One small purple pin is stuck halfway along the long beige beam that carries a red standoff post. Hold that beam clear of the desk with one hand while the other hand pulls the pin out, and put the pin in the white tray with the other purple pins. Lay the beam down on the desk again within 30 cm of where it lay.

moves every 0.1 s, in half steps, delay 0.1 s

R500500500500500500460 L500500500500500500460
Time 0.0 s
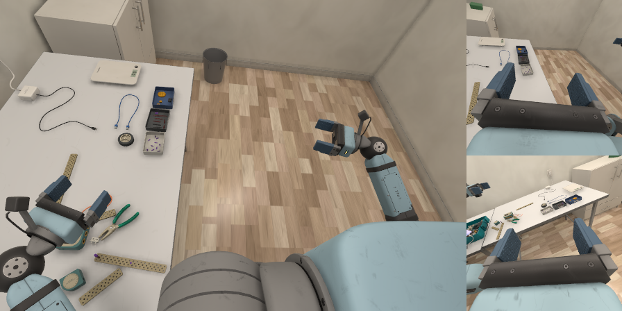C555 R588640375404507528528506596094e669671276 L434635312531507595595498469094e486663201

R491504491501498497460 L504512494498502501460
R477510480500496496460 L507532483493504504460
R463516465500492491467 L511554472489508505460
R449520451500490487500 L515572463486512507460
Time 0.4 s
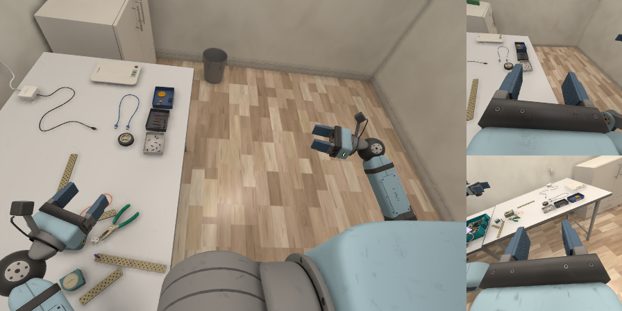C555 R585641372404509526526505596054e669671275 L435639310533511594594499467060e487662199

R439524443501488484500 L519586457483512511500
R432528438502486481500e486504494 L520594455481514512500
R428530435502484481500 L521598452480516510500
R430528434500484482500 L519600453478514511500
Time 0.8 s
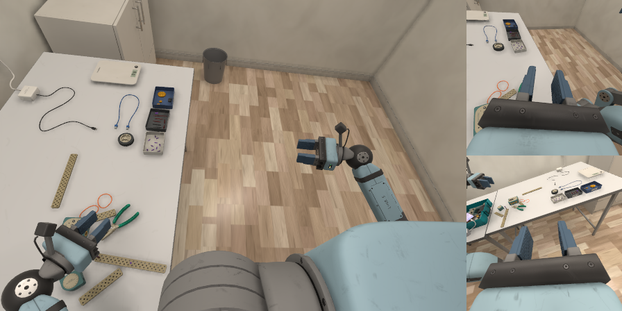C555 R570647359404522516517502599046e667672274 L439659300541526588591501458031e491658191

R431530436500486482500 L519600453479514512500
R431530436502486481500 L520600455479516512500e506486481
R430528434501484479500 L517600458480514510500
R430530434499484480500e462504501 L515596462480514510500
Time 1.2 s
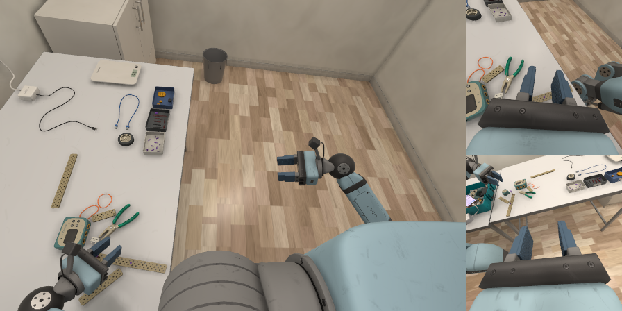C555 R554654345407535506506499600046e662673273 L443682290547542577585502447031e493654185

R430530434500486482500e457506499 L512586470482512509500
R432530433502486481500e459504502 L506570481486510507500
R432528435502486481500e456502506 L503544492492506506500
R431528436500484482500e453500505 L501516497
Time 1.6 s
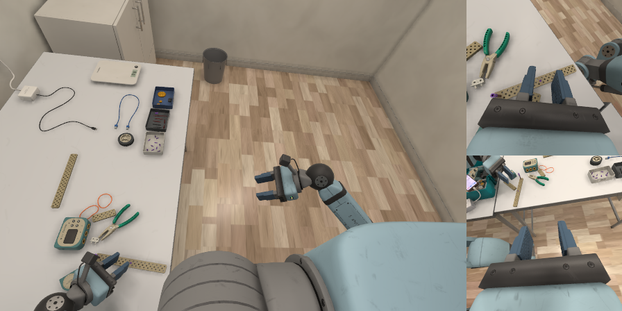C555 R539661330413549496494498600046e654673274 L446699284550553568580500440031e492653183

R434528439500486482500 L500502500498500501500
R440526442501488484500
R449520451502488486500e468494516
R462514463501492488500e485490532
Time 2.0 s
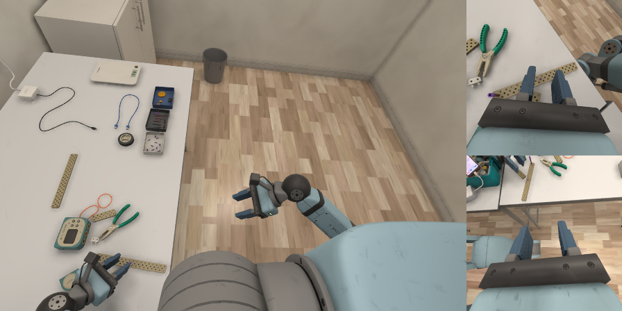C555 R524667317421560487484499599046e643673275 L446700284550555567580500440031e491653184

R479510479499496494500e497492530
R494504492499498498500
hold
hold
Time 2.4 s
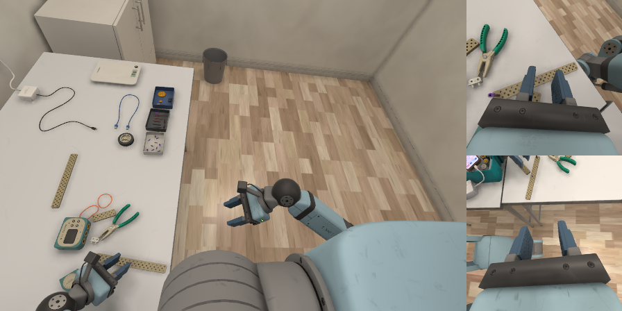C555 R520668313424563485481500598046e641672280 L446700284550555567580500440031e491653184

L500502500500500500484
L505514506500502500500
L510526511
L512534514
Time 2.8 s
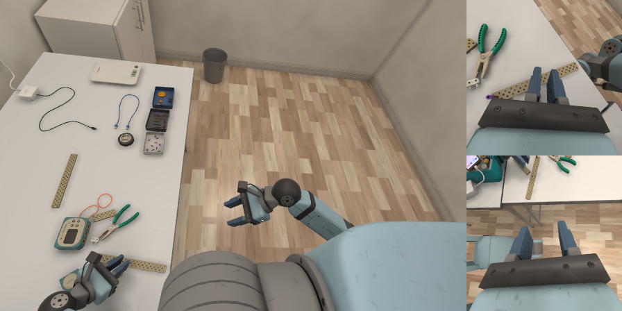C555 R520668313424563485481500598046e642672280 L446702285551554567580500439015e491653184

L512538514500502500500
L508534512
L506528508
L504522505
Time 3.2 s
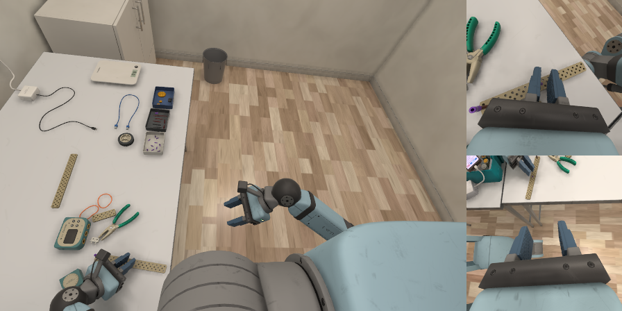C555 R520668313424563485481500598046e642672280 L448710288551554566579500439015e492656188

L504514503
L501506502
hold
L500500500500500500485
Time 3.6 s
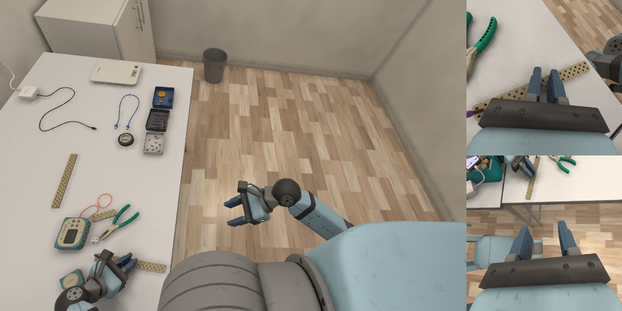C555 R520668313424563485481500598046e642672280 L449712288551554566579500439015e492657189

hold
hold
hold
hold
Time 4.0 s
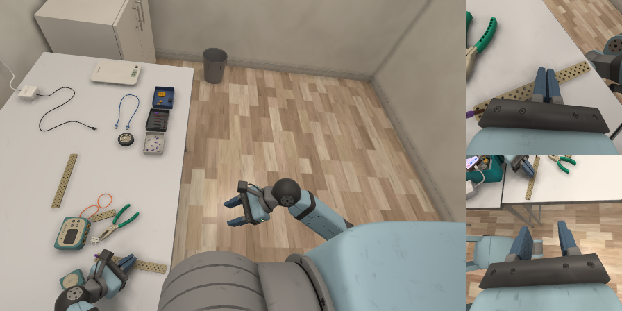C555 R520668313424563485481500598046e642672280 L449712288551554566579500439002e492657189

hold
L500486500
L501470502
L506456504500498500500
L512446505
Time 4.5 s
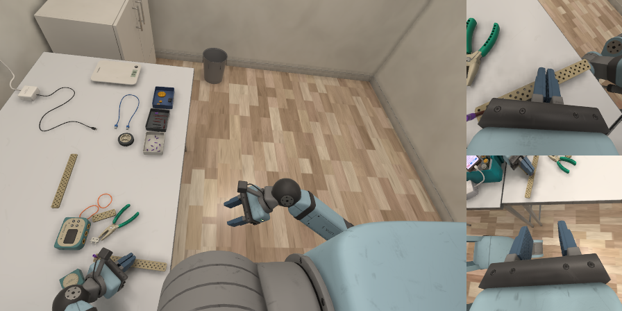C555 R520668313424563485481500598046e642672280 L449708288551554566579500439002e492656188

L521438512500494500500
L534432519502488499500
R500500500 L549434527502484499500
L562440532500482500500e563500496
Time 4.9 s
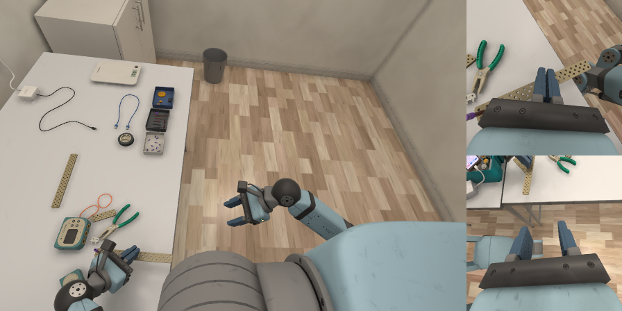C555 R520668313424563485481500598046e642672280 L455694292546554570583500445002e496654184

L570450539500480500500
R498502501 L574462542502480499500
R487510497 L575472539502482499500
R475520494 L570480537500484500500e545492496
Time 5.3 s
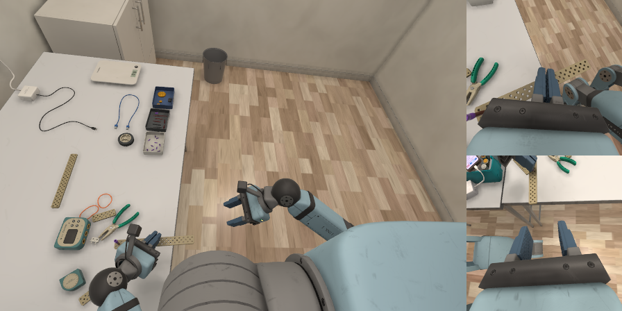C555 R520669313424563485481500598046e641672280 L471684300535554576591500458002e511654184

R465528493 L561486533500488500500e515486486
R457534490e478494511 L553490525502490499500e502488486
R462532492e489490528 L541496520e505494491
R471524496e490492521 L532498515500496500500e498496496
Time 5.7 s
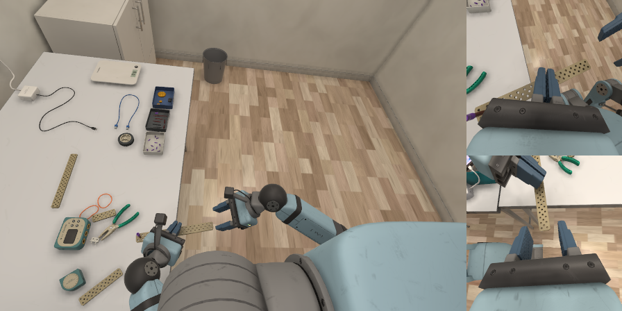C555 R511675311424563485481500598046e637671281 L484681307528554579594500466002e518652182

R486512498 L518498509e494498496
R495502498 Le495500498
hold
hold
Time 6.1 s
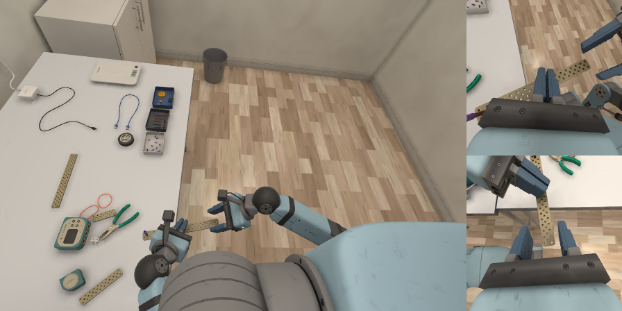C555 R509678310424563485481500598046e635670283 L487681308527554580595500468002e518652181

hold
hold
R487512495500498500500
R471524494502496499500
R461530493503496496500e478486528
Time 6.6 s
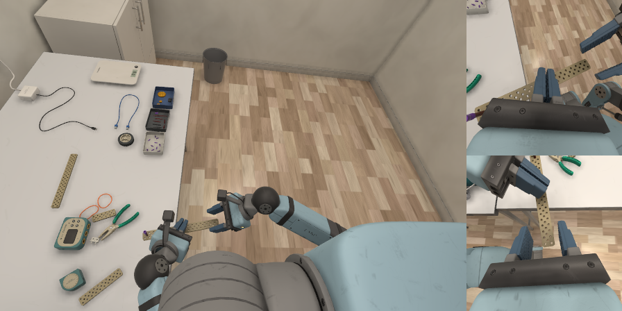C555 R507679310424563485480500598046e634670283 L487681308527554580595500468002e518652181

R460532491503496496500e479480539
R465532493e481482534
R472526494500498500500e484486530
R478518495e486490518
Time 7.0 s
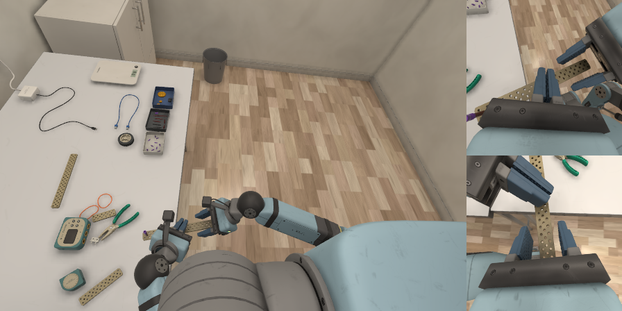C555 R499686309425565484478499597046e629667290 L487681308527554580595500468002e518651181

R486512498
R495506498
R499502498
R500500500500500500460
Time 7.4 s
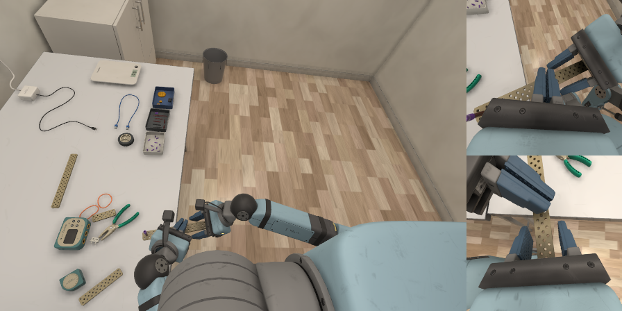C555 R495689308425564483477499597046e627665292 L487681308527554580595500468002e518651181

R500500500500500500460
R500500500500500500460
R500500500500500500471
hold
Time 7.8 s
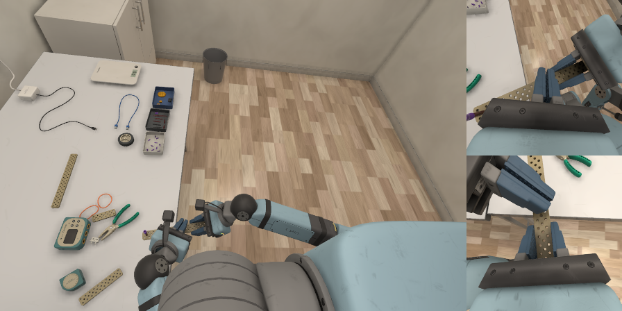C555 R495689308425564483477499597024e627665292 L487681308527554579595500468002e518651181

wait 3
L500496500
L500492500
L500490500
L500486500
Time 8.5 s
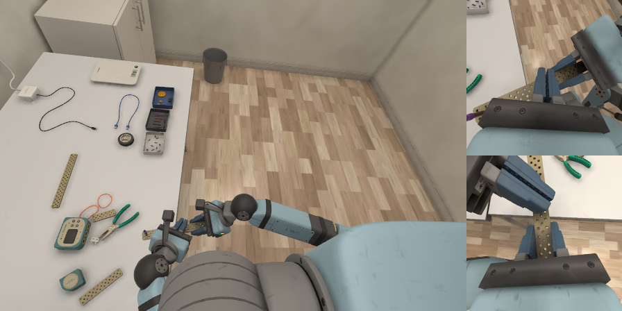C555 R495688308425564483477499597024e627665292 L487680308527554579595500468002e518651181

L500484500
L500490500
hold
hold
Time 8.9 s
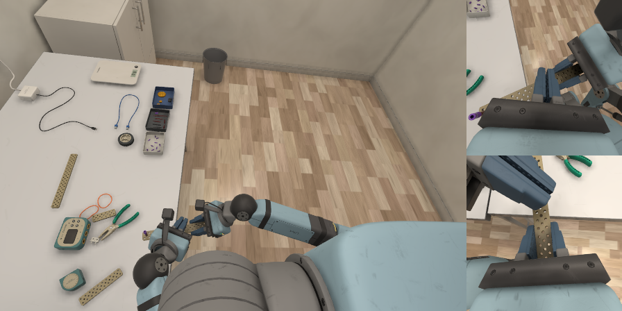C555 R495689308425565483477499597024e627665292 L487677308527554580595500467002e517651181

hold
L490484485
R504500503 L480466472
R514500511500502500500 L463452487500498500500
R528500522500504500500 L449444518499494498500
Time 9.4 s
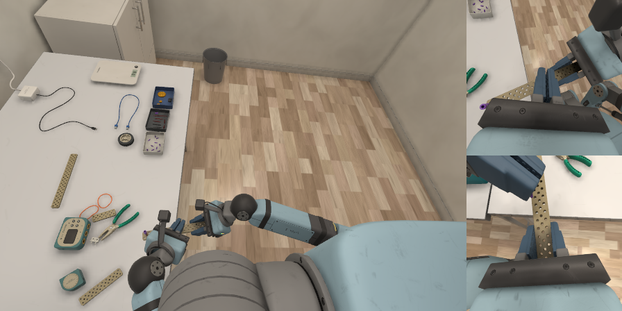C555 R496689308425564483477499597024e627665292 L485673305527554580595500468002e516649178

R545500533500508500500 L447456555499490498500
R557500543498510501500 L450472580500488500500
R567500550498510501500 L455486594498486501500
R573500553501510502500 L456494597498482501500
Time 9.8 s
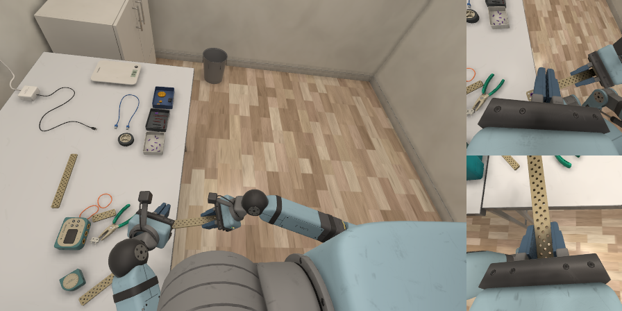C555 R505689315425564487483499598024e636666293 L474664316522554581596499474002e506659190

R577502556501512502500 L461498597500482500500
R577502556498512501500 L464504598500482500500
R577500556498510501500 L464508600499480503500
R576500554500510500500e560496500 L466512599498478501500
